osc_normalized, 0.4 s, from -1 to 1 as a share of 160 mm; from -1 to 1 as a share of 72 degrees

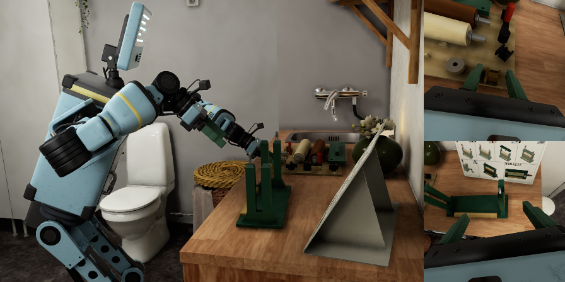R 464 -442 1140, 70 -6 -71, -8 -100 0, 110. L 710 58 924, 76 -29 -57, -36 -93 0, 48. Base. Camera 395 -1591 1381, 4 98 -21, 100 -5 -6

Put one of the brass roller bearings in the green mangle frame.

[0.000, 0.000, 0.000, 0.000, 0.000, 0.000, -1.00, 0.002, 0.002, -0.071, 0.000, 0.000, 0.000, 0.13, 0.000, 0.000, 0.000]
